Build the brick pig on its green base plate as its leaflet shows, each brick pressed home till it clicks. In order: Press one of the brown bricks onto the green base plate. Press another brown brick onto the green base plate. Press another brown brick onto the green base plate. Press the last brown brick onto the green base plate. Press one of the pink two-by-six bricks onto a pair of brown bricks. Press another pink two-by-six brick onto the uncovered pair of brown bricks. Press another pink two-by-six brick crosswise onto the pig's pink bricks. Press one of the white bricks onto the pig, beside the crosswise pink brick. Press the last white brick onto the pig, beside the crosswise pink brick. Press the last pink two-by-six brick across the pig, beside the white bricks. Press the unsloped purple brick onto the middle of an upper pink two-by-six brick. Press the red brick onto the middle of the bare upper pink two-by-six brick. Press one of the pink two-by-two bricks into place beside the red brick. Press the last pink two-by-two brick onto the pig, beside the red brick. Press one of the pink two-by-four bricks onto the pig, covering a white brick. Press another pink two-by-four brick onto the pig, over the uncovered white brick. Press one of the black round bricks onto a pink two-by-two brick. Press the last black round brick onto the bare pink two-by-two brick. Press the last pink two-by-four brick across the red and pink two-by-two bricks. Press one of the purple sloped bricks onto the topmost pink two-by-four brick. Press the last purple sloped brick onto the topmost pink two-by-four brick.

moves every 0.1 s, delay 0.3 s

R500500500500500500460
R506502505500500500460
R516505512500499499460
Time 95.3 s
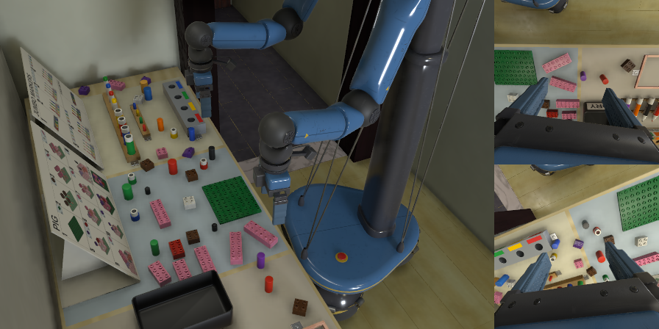C541 R465717562500600500523500403094e528672609 L514716458500600500523500403094e570681511

R526508521
R534511528500499499500
R538512532499498498465
R539512532
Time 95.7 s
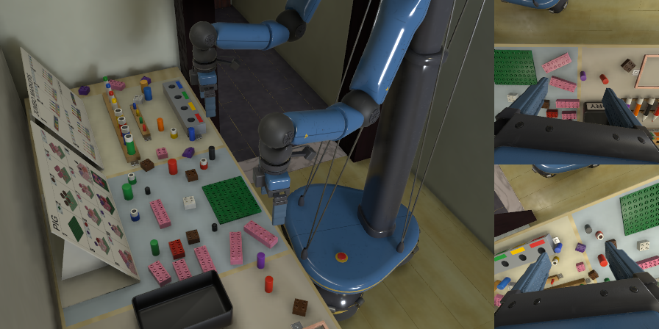C541 R469718566501600500524500403088e531674611 L514717458500600500523500403094e570681511

R539511532500499498500
R540510532500498498500
R540510531500498498500
R540509531500499498500
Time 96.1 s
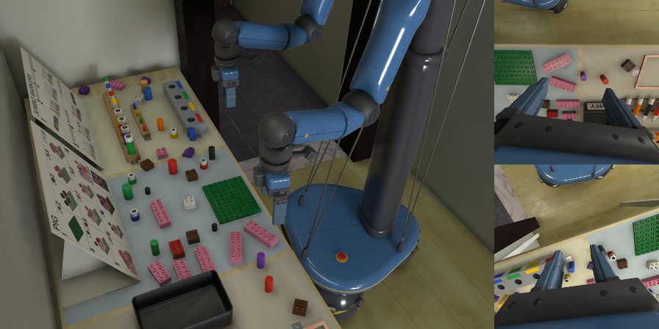C541 R486723580502600499526498403046e546683623 L514716459500600500523500403094e570681511

R541508531500499498500
R541507531501499498500
R541505531501499498500
R541504531500499498500
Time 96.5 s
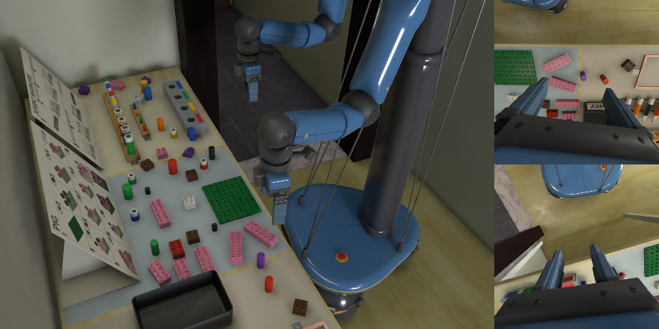C541 R503727594505600498528497404046e563687636 L514717458500600500523500403094e570681511

R542504530500499498500
R543503530501499497500
R543502529501499497500
R543501528501499498500
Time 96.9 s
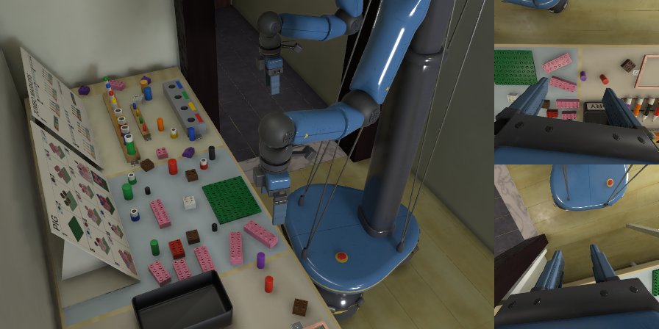C541 R521730608508600499530497405046e582686647 L514717458500600500523500403094e570681511

R543500528502499497500
R544499528502500497500
R545499527502500497500
R545498526502499497500
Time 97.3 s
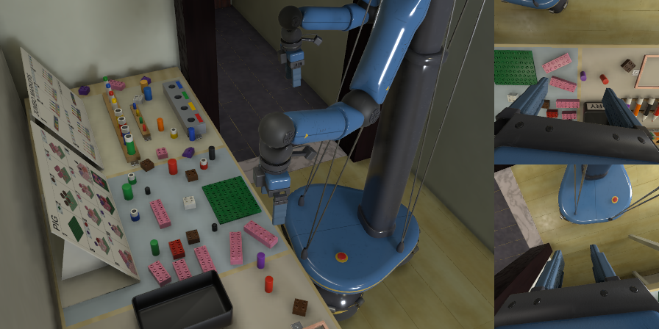C541 R540730621511599500531497405046e602680656 L514717458500600500523500403094e570681511

R542497524502499497500
R538497520502500498500
R530497515502500498500
R521498511502500498500
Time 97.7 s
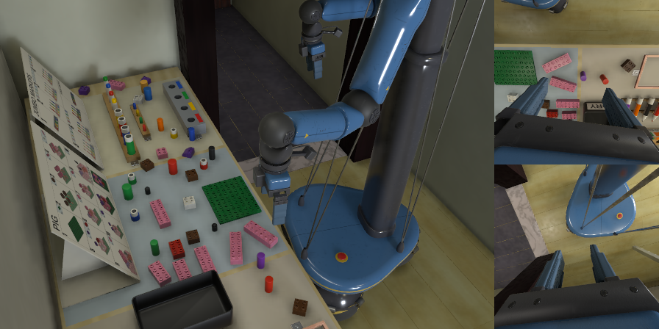C541 R559729634516599503532498405046e622668662 L514717459500600500523500403094e570681511

R512499507
hold
hold
R500500500
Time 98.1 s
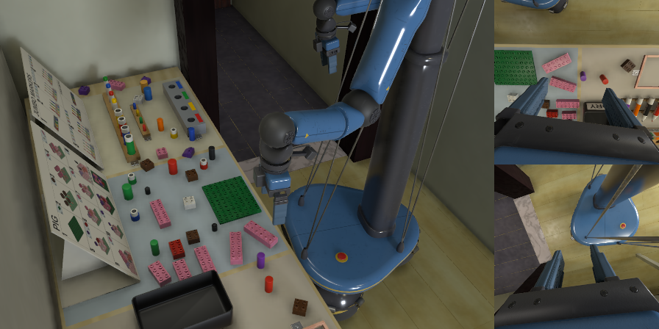C541 R571728640518598506532500405046e634657661 L514717458500600500523500403094e570681511

hold
R500502500 L500502500
R500509500e499509504 L500509500e500509500
R500518500e499518504 L500518500e500518500
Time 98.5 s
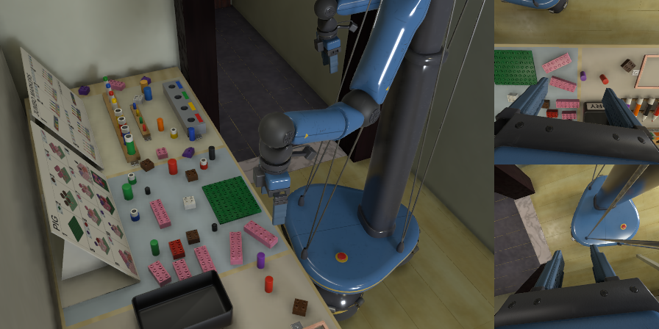C541 R571728640518598506532500405046e636656660 L514717458500600500523500403094e570681511

R500523500e500522501 L501523501e501522501
R500524500e500521500 L500524500e501521501
R500522500e500521500 L500522500e500520500
R500518500e500520500 L500517500e499520499
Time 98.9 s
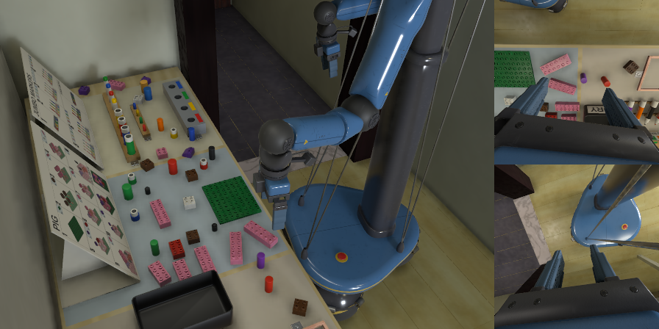C541 R571734640518598506532500405046e635660661 L514722458500600500523500403094e570685511

R500510500e501516501 L500510500e499517499
L500503500
hold
hold
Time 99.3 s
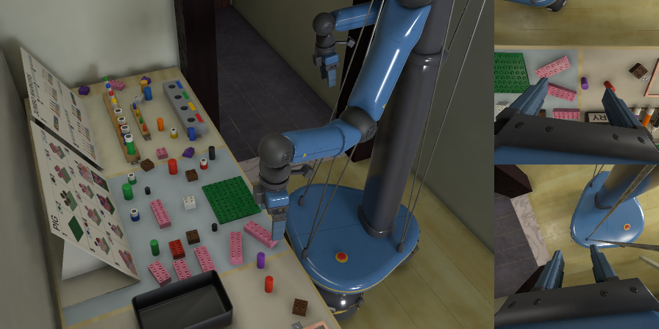C541 R571743640518598506532500405046e635669661 L514731459500600500523500403094e570694511

hold
hold
B502499502
B506498507
B513496514
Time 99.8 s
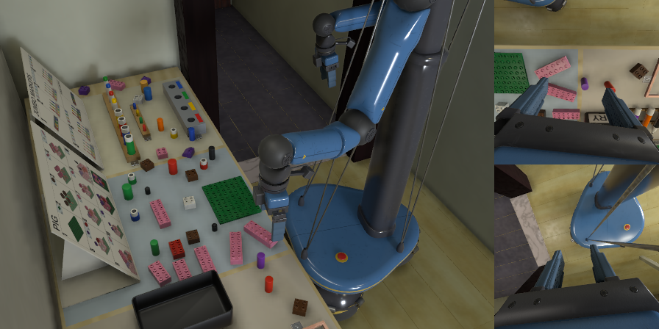C541 R571743640518598506532500405046e636671661 L514731458500600500523500403094e570696511

B520493521
B526491527
B531490533
B535489537
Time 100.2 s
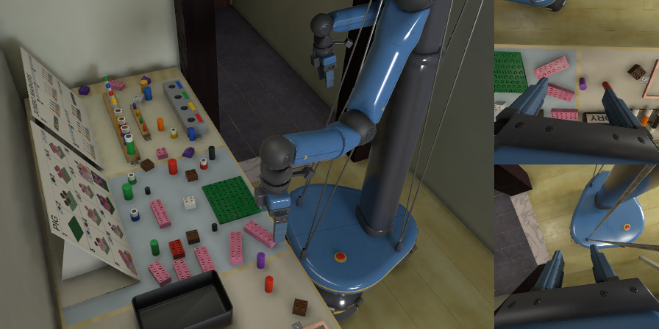C541 R568743640518598506534500406046e631671662 L515731457500600500525500403094e569696511

B538488541
B541487544
B543486546
B543486546
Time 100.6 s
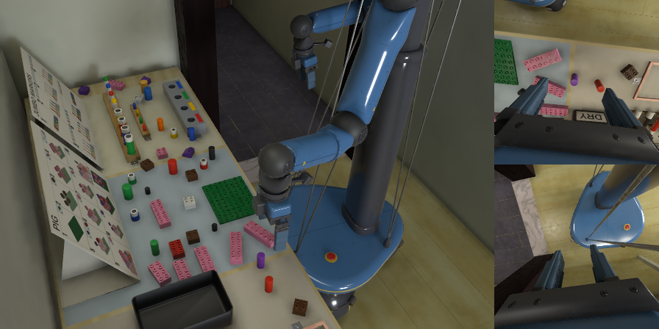C541 R549743637517598508543500409046e611671665 L514731450500600500535500406094e563696509

B542487545
B539488543
B536489540
B532490535
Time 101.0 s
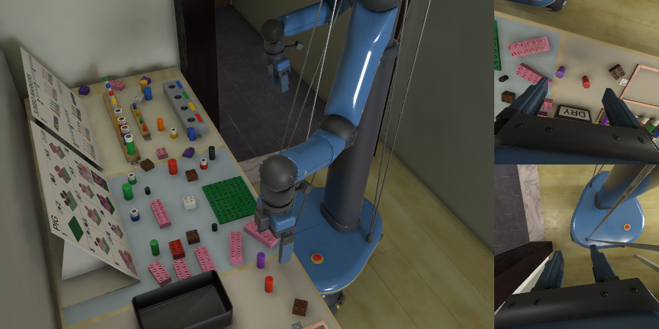C541 R524743631516598510555500416046e581671667 L515731440500600500547500412094e555696505

B528491530
B522492524
B516494518
B509497510
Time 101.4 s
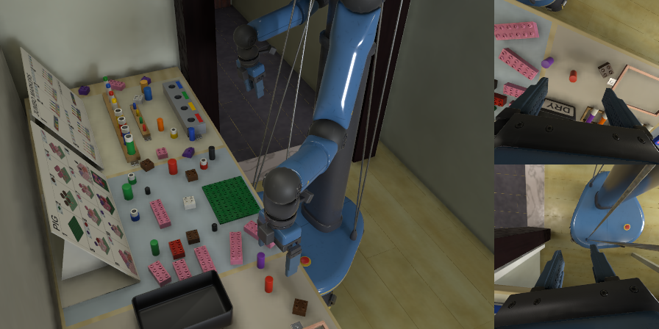C541 R503743621515598512565500424046e555671664 L517732431500600500558500418094e549696501

hold
hold
hold
hold
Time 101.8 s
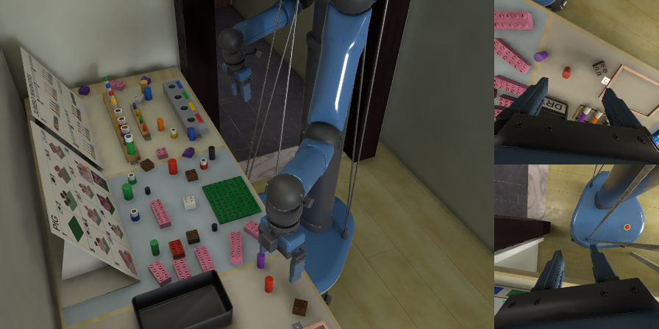C541 R493743616514598513569500427046e543671662 L518732427500600500562500422094e547696499

hold
hold
hold
hold
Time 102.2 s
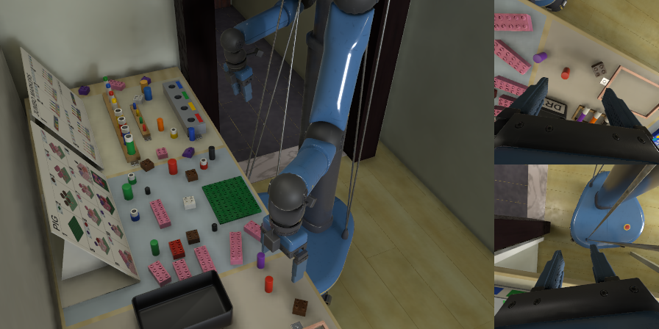C541 R494743617514598513569500427046e543671662 L519731428500600500562500422094e547696499

hold
L503504497500496500460
L505509493500491500460
L508514489500486500460
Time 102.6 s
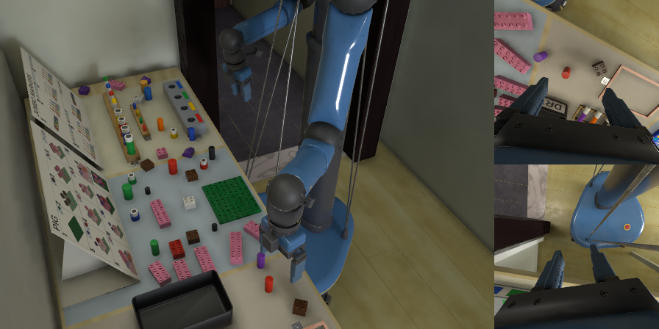C541 R493743616514598513569500427046e543671662 L519732428500600500562500422094e547696499

L511518487500483500461
L513520488500482500500
L513519489500482500500
L512520489499482500500
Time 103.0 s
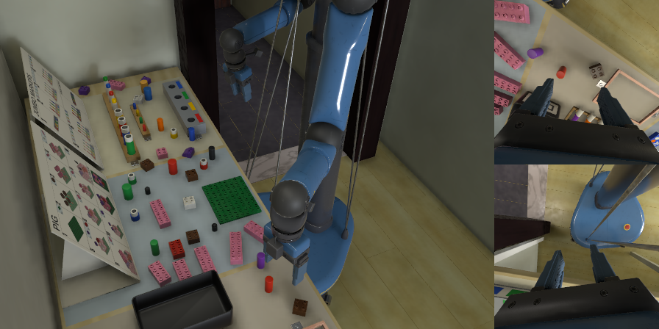C541 R493743617514598513569500427046e543671662 L521735425500600500572500430069e547695498

L512521490499482500500
L510520493500484500500
L508518495500486500500
L506514497500489500500
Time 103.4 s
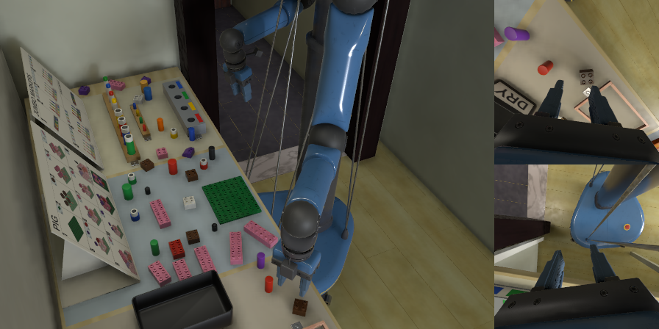C541 R494743616514598513569500427046e543671662 L527744420500600500588500452045e549695496

L504510499500493500500
L502505500
L501501500
hold
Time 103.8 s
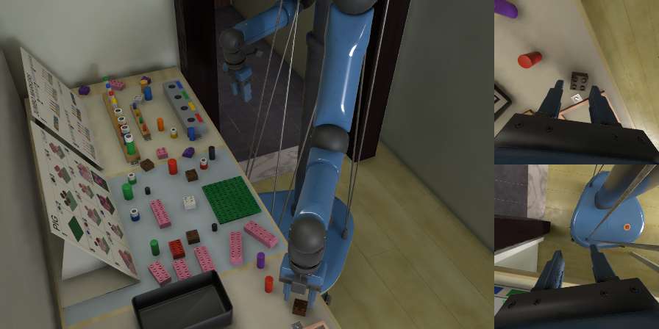C541 R494743616514598513569500427046e543671662 L530752417500600500596500472045e550694495

hold
L500510500
L501519500499499500460
L501517500499499500460
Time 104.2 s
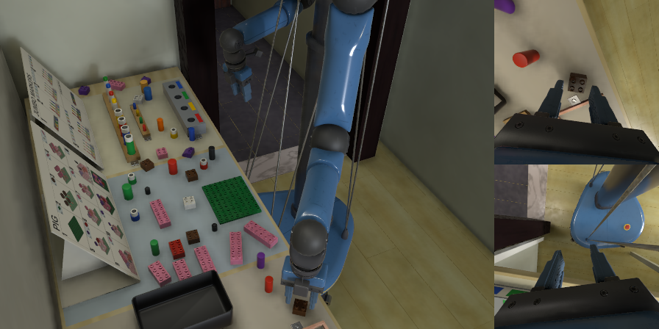C541 R494743617514598513569500427046e543671662 L531754417500600500597500475045e550694495

L501510500500500500460
L500504500
hold
L500499501500500500468
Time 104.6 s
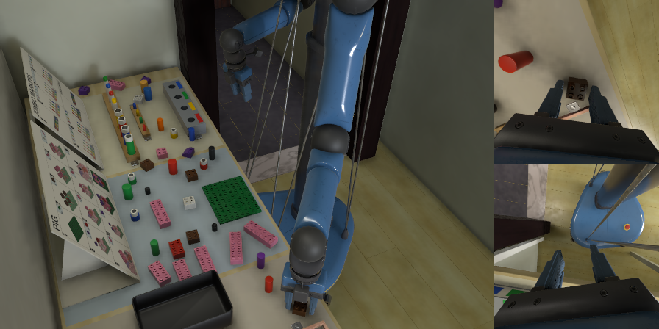C541 R494743616514598513569500427046e543671662 L531760417500600500597500476045e550695495

hold
L500500500
hold
hold
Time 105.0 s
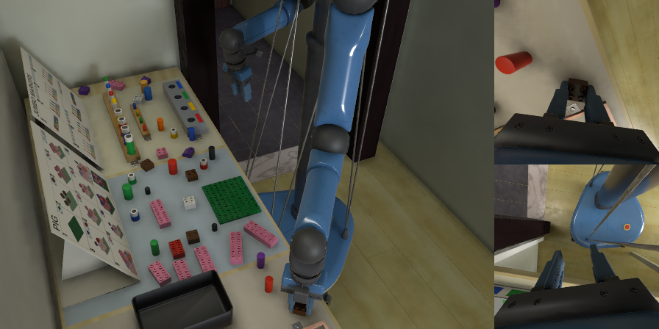C541 R494743617514598513569500427046e543671662 L531760417500600500597500475030e550694495

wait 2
L500490500
L499481504500501500500
L496479521500506499500
L491481540501511498500
L488484550501514499500
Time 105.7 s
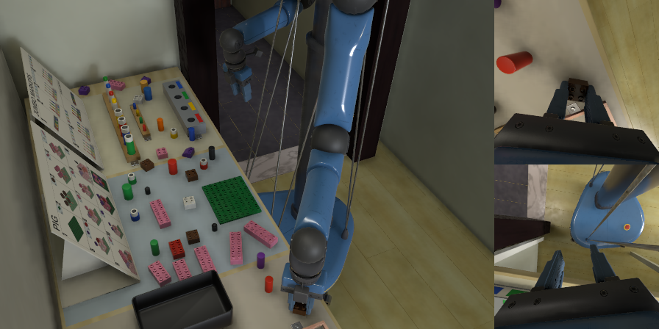C541 R494743616514598513569500427046e543671662 L531759417500600500597500475030e550695495

L487486552501514499500
L485489552501514499500
L483491551501514499500
L481493550501514500500
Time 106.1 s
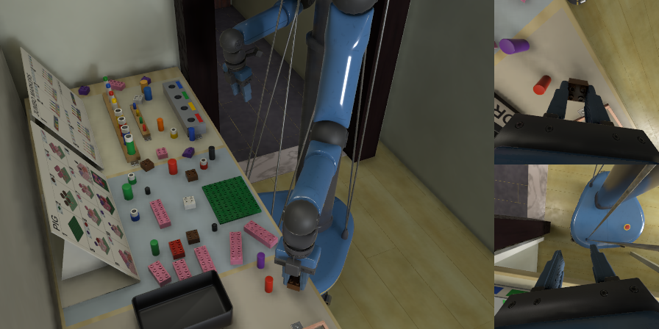C541 R494743616514598513569500427046e543671662 L527750431501600500592499462030e552699507

L480494550501514500500
L479496550501514500500
L479498551501515501500
L479501551501515501500
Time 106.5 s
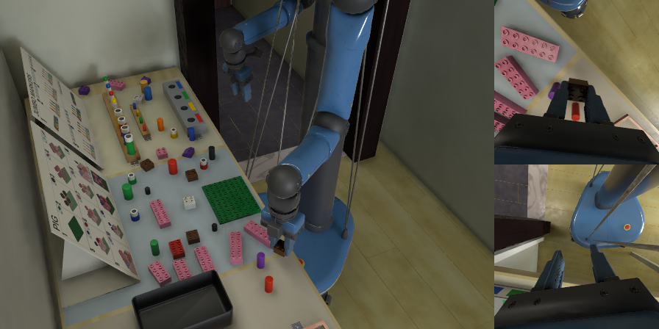C541 R493743617514598513569500427046e543671662 L520746453503600500583498444030e555702523

L479504550501515501500
L479507550501515501500
L480510549501514501500
L481512546500514501500
